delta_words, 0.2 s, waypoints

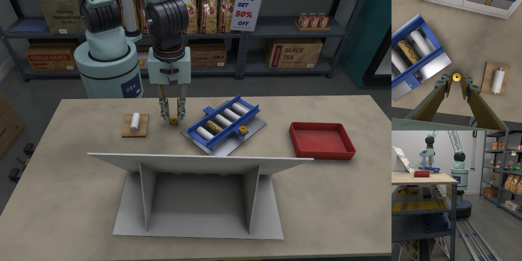R -74 612 674, -1 100 0, -100 -1 -3, 26. Base. Camera 1495, 0 71 70, 100 -1 0

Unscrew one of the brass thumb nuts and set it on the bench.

R down 3 close 8 B500500500
